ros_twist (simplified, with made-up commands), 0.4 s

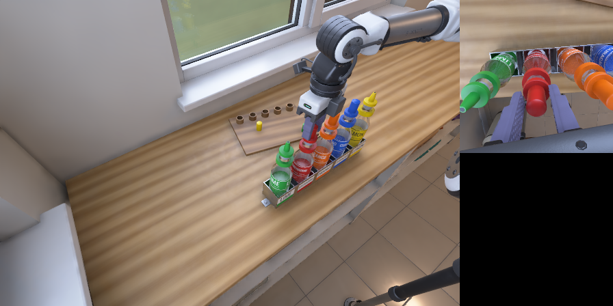R 535 60 243, 0 1 -100, 25 -97 0, 32. Base. Camera 248 426 661, 59 -28 -76, -47 -88 -4

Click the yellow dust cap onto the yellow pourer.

twist: {linear: {x: 0.000, y: 0.000, z: 0.018}, angular: {x: 0.00, y: 0.00, z: 0.00}}
gripper: {position: 0.032}
cmd_vel: {linear: {x: 0.000, y: 0.000}, angular: {z: 0.000}}
